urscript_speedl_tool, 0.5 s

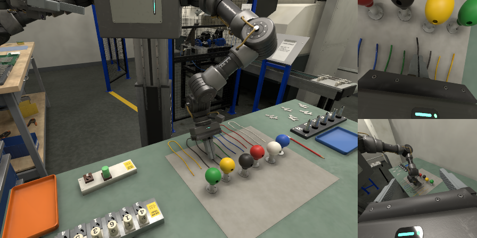R -306 7 636, 98 18 -11, -10 -10 -99, 110. L 126 492 594, 25 85 -45, -87 0 -48, 1. Camera 513, 0 49 87, 100 0 0

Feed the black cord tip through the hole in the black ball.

speedl(in_tool([0.000, 0.000, 0.000, 0.00, 0.00, 0.00]), a=5) # right
rq_move(0) # right
speedl(in_tool([0.041, -0.087, -0.072, -0.08, 0.43, 0.30]), a=5) # left
rq_move(255) # left
